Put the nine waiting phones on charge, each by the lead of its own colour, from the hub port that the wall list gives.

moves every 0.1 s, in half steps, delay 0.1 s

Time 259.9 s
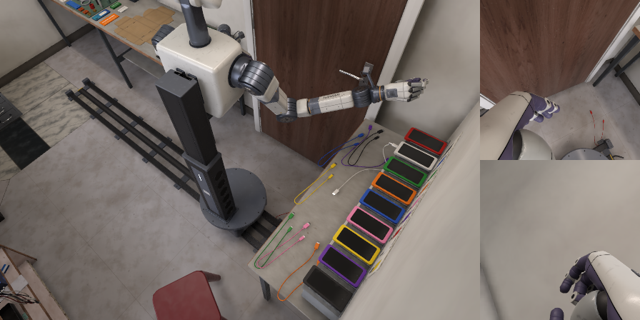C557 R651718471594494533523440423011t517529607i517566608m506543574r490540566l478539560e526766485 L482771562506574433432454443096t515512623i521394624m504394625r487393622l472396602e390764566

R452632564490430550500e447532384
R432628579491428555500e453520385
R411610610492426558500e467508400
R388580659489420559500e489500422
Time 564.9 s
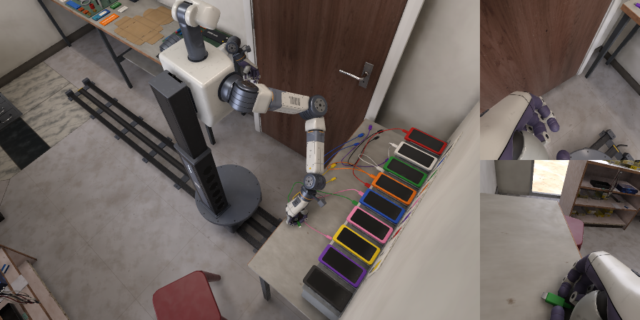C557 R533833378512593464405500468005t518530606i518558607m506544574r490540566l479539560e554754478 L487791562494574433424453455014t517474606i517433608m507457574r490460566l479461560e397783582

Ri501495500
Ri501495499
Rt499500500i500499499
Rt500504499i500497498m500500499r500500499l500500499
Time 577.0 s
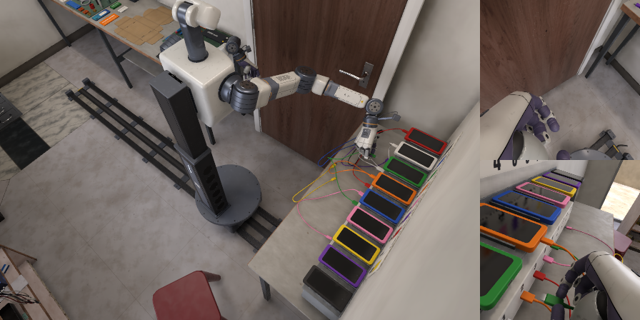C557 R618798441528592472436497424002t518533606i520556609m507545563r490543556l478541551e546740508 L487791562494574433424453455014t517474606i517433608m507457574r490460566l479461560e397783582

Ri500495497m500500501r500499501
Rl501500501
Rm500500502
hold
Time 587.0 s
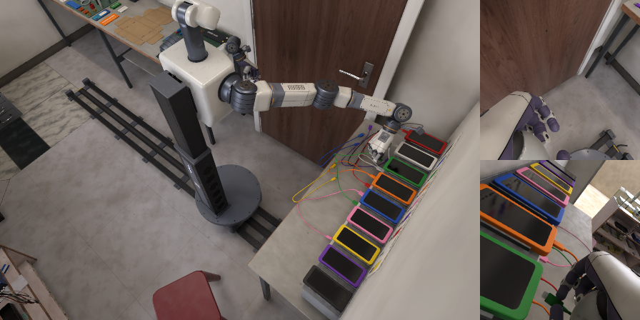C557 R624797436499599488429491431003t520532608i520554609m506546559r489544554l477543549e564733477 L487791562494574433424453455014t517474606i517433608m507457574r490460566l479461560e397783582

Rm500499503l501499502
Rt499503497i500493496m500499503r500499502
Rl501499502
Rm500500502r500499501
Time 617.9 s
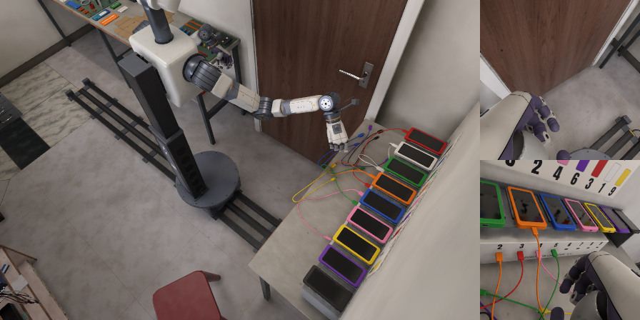C557 R584785447518598499516496401010t517530606i518565608m506544574r490540566l479539559e501774500 L449791594494574433424453455014t517474606i517433608m507457574r490460566l479461560e360783615

R449498508503462499500
R444508509504462500500
R444514509504462500500
R445528512503464499500
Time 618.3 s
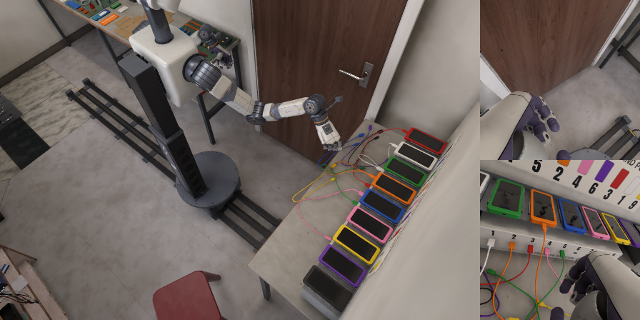C557 R574784449518598506542498409010t517530606i518565608m506544574r490540566l479539559e492781499 L449791594494574433424453455014t517474606i517433608m507457574r490460566l479461560e360783615

R447544511503466499500
R461572508503476499500
R480594502503486499500
R495608501
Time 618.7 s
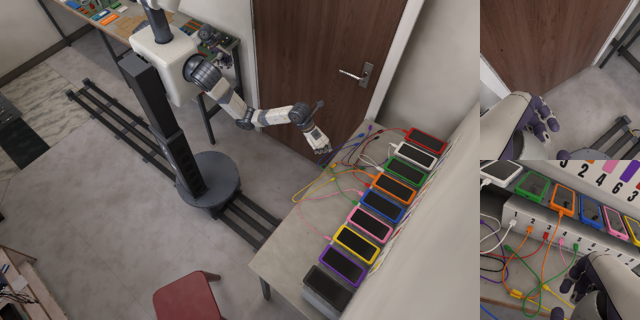C557 R564793451516598512561499421010t517530606i518565608m506544574r490540566l479539559e479788499 L449791594494574433424453455014t517474606i517433608m507457574r490460566l479461560e360783615

R500606500
R500594500
R500574500
R499544502
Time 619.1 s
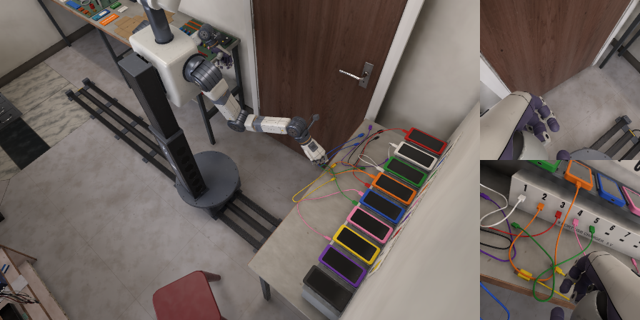C557 R563816451516598513563500423010t517530606i518565608m506544574r490540566l479539559e468792500 L449791594494574433424453455014t517474606i517433608m507457574r490460566l479461560e360783615

R500516500
hold
hold
hold
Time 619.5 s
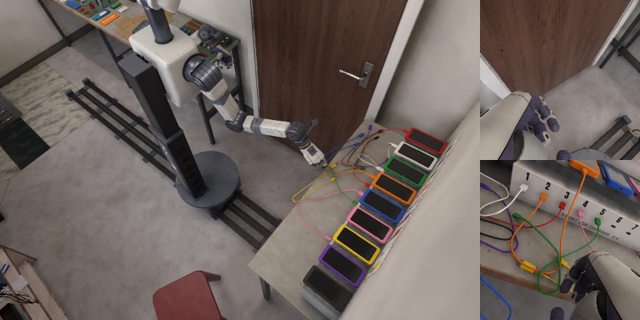C557 R563820451516598513563500423010t517530606i518565608m506544574r490540566l479539559e467792500 L449791594494574433424453455014t517474606i517433608m507457574r490460566l479461560e360783615

hold
R502498501
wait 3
R517524498
R532548497
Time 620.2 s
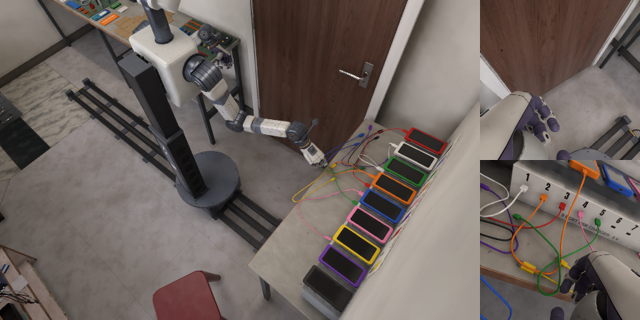C557 R563819451516598513563500423010t517530606i518565608m506544574r490540566l479539559e468792500 L449791594494574433424453455014t517474606i517433608m507457574r490460566l479461560e360783615

R529558498
R514550499
R503536499
R500526500
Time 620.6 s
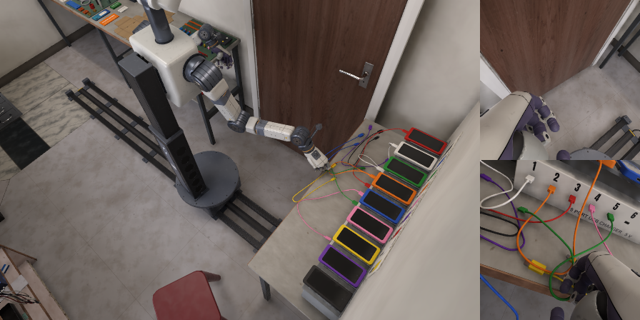C557 R568830451516598513563500423010t517530606i518565608m506544574r490540566l479539559e470791499 L449791594494574433424453455014t517474606i517433608m507457574r490460566l479461560e360783615

R500514500
R500506500
hold
hold
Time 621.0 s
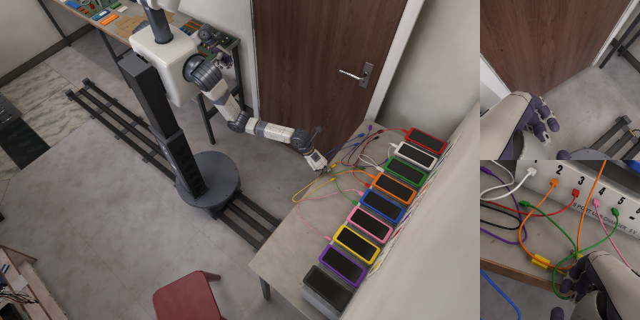C557 R568833451516598513563500423010t517530606i518565608m506544574r490540566l479539559e470792499 L449791594494574433424453455014t517474606i517433608m507457574r490460566l479461560e360783615

Rt500505500i500495500
hold
Ri501495500
Ri501495500
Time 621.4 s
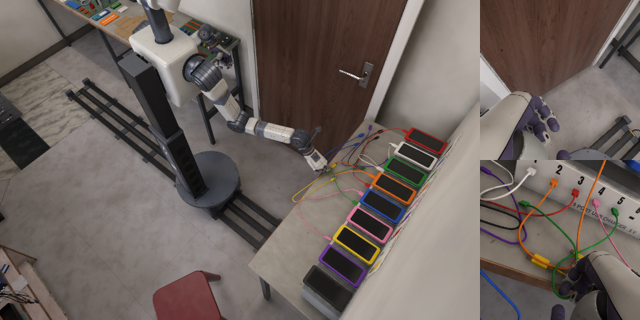C557 R568833451516598513563500423004t518534606i518561608m506544574r490540566l479539559e470792499 L449791594494574433424453455014t517474606i517433608m507457574r490460566l479461560e360783615

Ri501495500
Rt500501500i500495500
Rt500502500i500495499
Rt500503500i500495499
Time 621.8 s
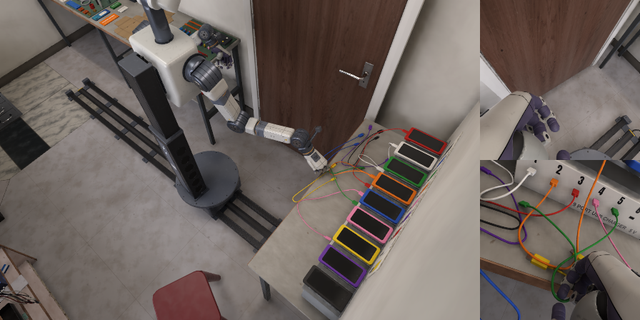C557 R568833451516598513563500423000t517535606i519555608m506544574r490540566l479539559e470792499 L449791594494574433424453455014t517474606i517433608m507457574r490460566l479461560e360783615

Rt500503500i501495499
Rt500503500i501496499
Rt500504500i501495499
Rt500505500
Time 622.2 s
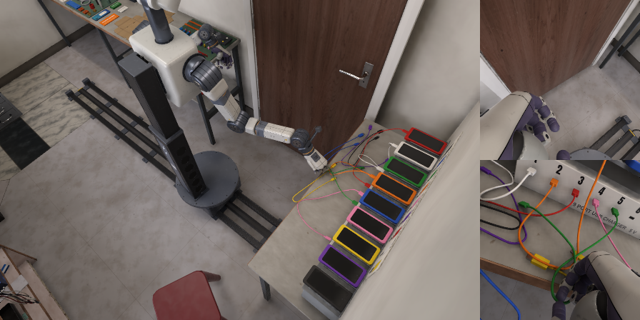C557 R568833451516598513563500423000t518537607i519552608m506544574r490540566l479539559e470792499 L449791594494574433424453455014t517474606i517433608m507457574r490460566l479461560e360783615

Rt500501499i500499499
Rt500504497i500496497m500500499
Rt501507495i501493495m500500497r500500497l500500498
Rt501508495i502492495l500500497
R500498500t501508496m500500497r500500497
R500488500m500500497r500500497l501500497
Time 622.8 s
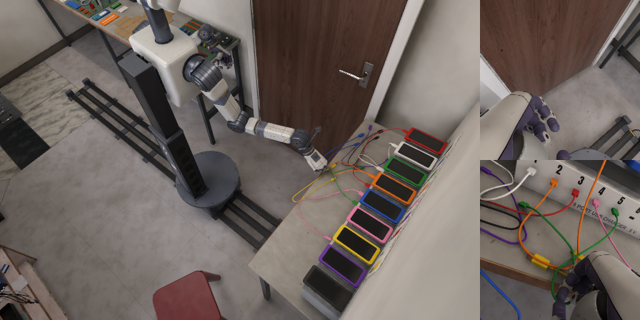C557 R568833451516598513563500423000t518538607i519551608m506544572r490540564l479539558e470792499 L449791594494574433424453455014t517474606i517433608m507457574r490460566l479461560e360783615

R500474500m500500497r500500497
R500456500m500500497r500500497l501501498
R503440499500502500500m500500497r500500497l500500498
R505430499498506499500m500500497l500500498
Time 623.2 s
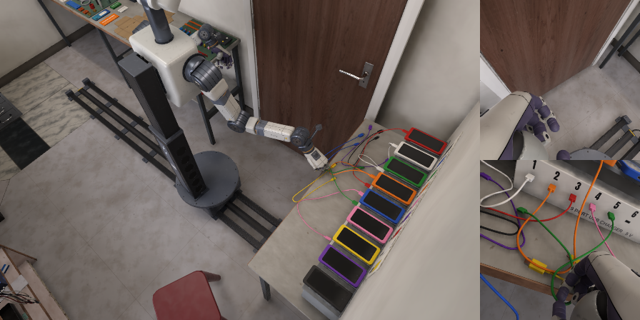C557 R568828451516598513563500423000t518538607i519551608m506544568r491540560l479539555e470791499 L449791594494574433424453455014t517474606i517433608m507457574r490460566l479461560e360783615

R508422498497510498500m500500497r499501498l500500498
R509420496497512498500m500500497
R512420495496516500500r500501499l500501499
R514422496496518500500m500501498r500501499e538484506
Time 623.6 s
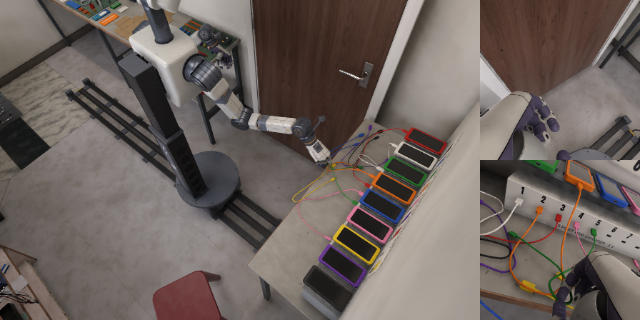C557 R570812450518598510558498419000t518538607i519551608m507544564r490540558l479540552e475789501 L449791594494574433424453455014t517474606i517433608m507457574r490460566l479461560e360783615

R515422495495518497500l500501499e541482505
R513424494495516497500r500501499l500501499
R514422496495516497500r500501499
R514420496494518499500
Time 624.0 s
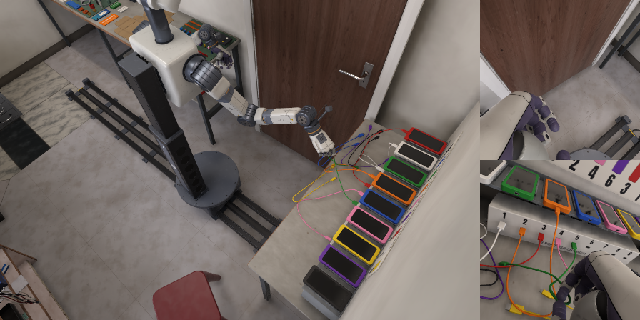C557 R572796449521598505548494412000t518538607i519551608m507545563r490541557l478541551e484786503 L449791594494574433424453455014t517474606i517433608m507457574r490460566l479461560e360783615

R514420496495518497500r499501499l500501500
R514418496495518497500
R513416498495518497500
R508418491495520497500r500501500
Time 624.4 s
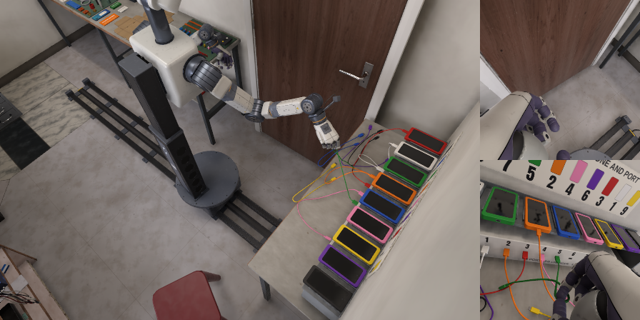C557 R575780447523597498535490407000t518541606i518554611m507545562r490542556l478542551e493780504 L449791594494574433424453455014t517474606i517433608m507457574r490460566l479461560e360783615

R499426474495526497500t500504498
R493450452497532498500
R487474435499536502500e531476470
R482488427499536502500i501494496
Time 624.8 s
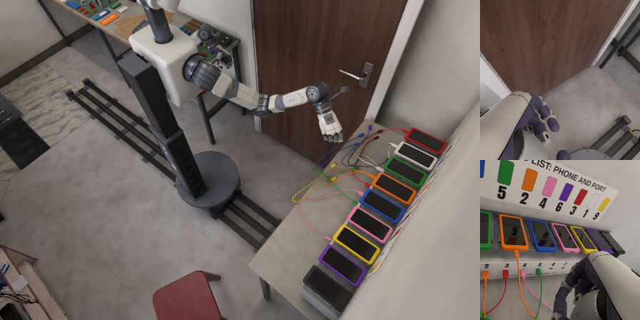C557 R576765442523597491518486403000t518541605i519551609m507545562r490543556l478542551e503773503 L449791594494574433424453455014t517474606i517433608m507457574r490460566l479461560e360783615

R477496427500538500500
R475500430500536500500
R476500429500538500500t500501500i501497498r500500499
R477500427500538500500t499500500i501498498m500500502r500499501l501499501
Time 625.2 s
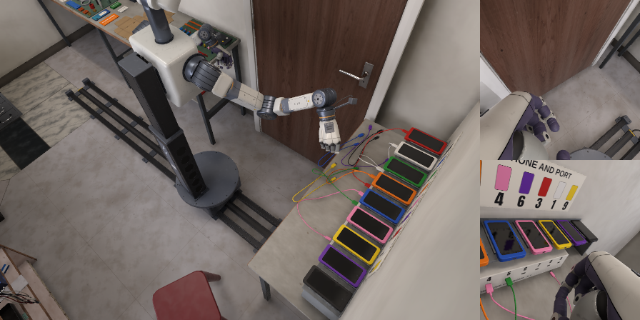C557 R571764425519597484488486402000t518541605i519551609m507545562r490543556l478542551e509768495 L449791594494574433424453455014t517474606i517433608m507457574r490460566l479461560e359783615

R477502427500538500500m500499503r500499503l501499502
R476500429500536500500m500499504l501499503
R476500433500534500500m500499503r500499503l500499502
R480498442497530501500m500500502
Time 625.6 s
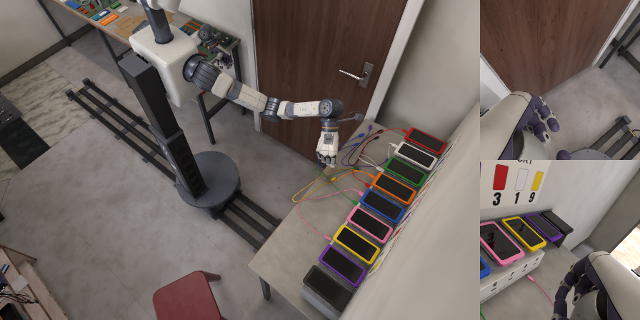C557 R566764411515597481465487407000t518541605i520552609m507544565r490542558l479541553e512764488 L449791594494574433424453455014t517474606i517433608m507457574r490460566l479461560e359783615

R485500454499524502500l500499501
R491500472500514500500m500500501
R496500486
R499500497t500499500
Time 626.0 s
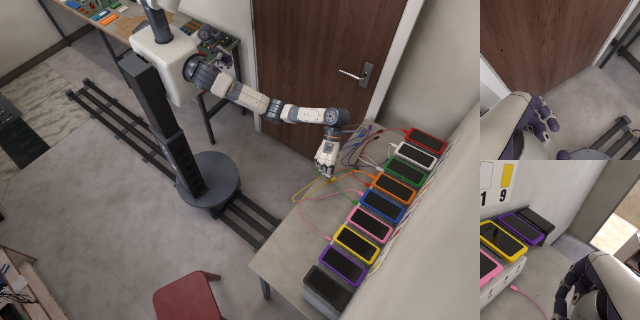C557 R563764401511597478449486415000t518541605i520552609m506544567r490541560l478540554e515760482 L449791594494574433424453455014t517474606i517433608m507457574r490460566l479461560e360783615

R498500499
Ri500498498
R501500498t500501500
Rt500501500
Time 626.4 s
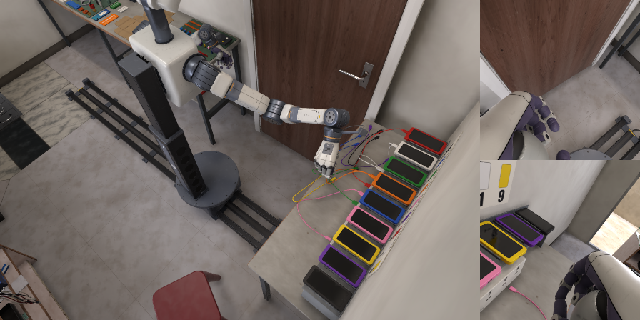C557 R562764401511597478449486415000t518540605i520551608m506544568r490541560l478540555e514760482 L449791594494574433424453455014t517474606i517433608m507457574r490460566l479461560e360783615

hold
R500502504500498500500
R496516519501486498500t500496501i500503499m500500502r500500502l501500501
R492532534503472499500t499489502i498512500r500499504l501499503
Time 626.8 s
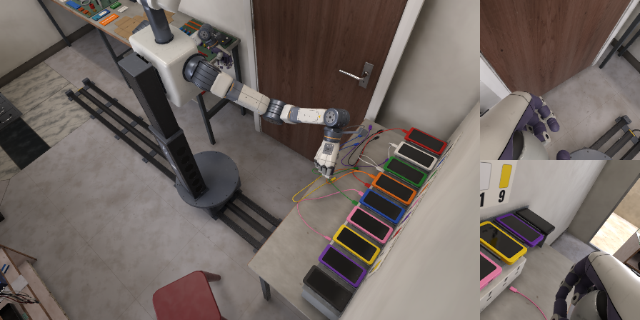C557 R563764401511597478450486415000t518540605i519552608m507544568r490541560l478540555e514760482 L449791594494574433424453455014t517474606i517433608m507457574r490460566l479461560e360783615

R490540542503464499500t499485502i498518500m500500502r500499505l501499504
R490538542503464499500t500487502i498515500m500500502r500499503l500500504e455550534
R490538542503464499500i499508500m500500505r500500502l500500502e454548531
R490540542504464500500t500497499e455542530
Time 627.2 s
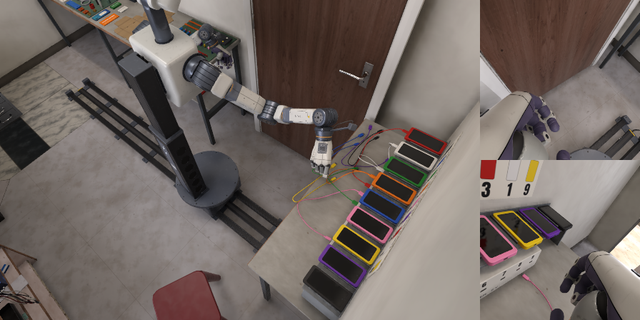C557 R561771409517597483470488405015t517526607i517568608m507544570r490540565l479539559e507769489 L449791594494574433424453455014t517474606i517433608m507457574r490460566l479461560e360783615

R491542543505462499500
R491540543505464499500
R491540543504464500500
R492538542504464500500
